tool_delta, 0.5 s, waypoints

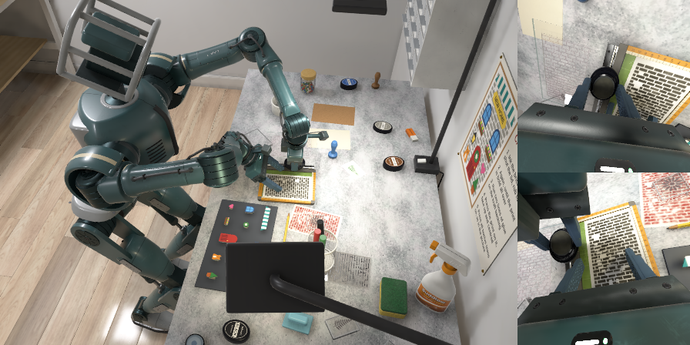R 46 1059 959, 71 70 -4, -11 6 -99, 75. L 101 1040 1018, 3 96 27, -10 28 -96, 46. Base. Camera 1086, -1 73 68, 100 2 0

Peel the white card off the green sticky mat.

R500499499500499500500 L499507504500500500490 B500500500
